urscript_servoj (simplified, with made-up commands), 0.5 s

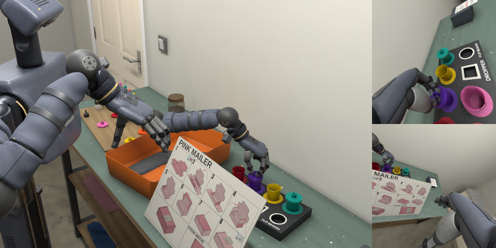R joints 89 54 -50 122 -99 100 -132, 459 -200 1321, 0 0 -100, 97 26 0, 96, tips 15 -12 123, 21 106 124, 4 106 125, -13 107 122, -28 104 102. L joints 41 20 -19 72 22 -70 9, 692 262 987, 1 2 -100, -100 5 0, 5, tips 15 -37 124, 25 -56 125, 6 -59 125, -10 -43 56, -22 -42 51. Torso joints 832. Base. Camera 792 -974 1783, -24 86 -44, 96 26 -2
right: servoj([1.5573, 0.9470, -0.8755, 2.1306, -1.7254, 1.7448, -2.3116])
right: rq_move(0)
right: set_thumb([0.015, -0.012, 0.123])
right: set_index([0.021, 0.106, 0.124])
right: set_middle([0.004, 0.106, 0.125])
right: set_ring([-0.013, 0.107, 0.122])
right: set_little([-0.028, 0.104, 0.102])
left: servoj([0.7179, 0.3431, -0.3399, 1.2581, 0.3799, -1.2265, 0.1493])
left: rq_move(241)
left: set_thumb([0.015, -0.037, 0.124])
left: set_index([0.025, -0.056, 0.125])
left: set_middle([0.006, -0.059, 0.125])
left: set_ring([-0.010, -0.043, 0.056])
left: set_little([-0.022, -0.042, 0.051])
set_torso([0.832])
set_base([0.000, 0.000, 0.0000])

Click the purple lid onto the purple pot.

right: servoj([1.5564, 0.9425, -0.8788, 2.1235, -1.7295, 1.7438, -2.3151])
left: servoj([0.7085, 0.3324, -0.3441, 1.2105, 0.3749, -1.1748, 0.1401])
left: rq_move(255)
left: set_thumb([0.016, -0.058, 0.116])
left: set_index([0.022, -0.048, 0.122])
left: set_middle([0.006, -0.047, 0.119])
left: set_ring([-0.010, -0.044, 0.056])
left: set_little([-0.021, -0.041, 0.051])
set_base([0.000, 0.000, 0.0003])
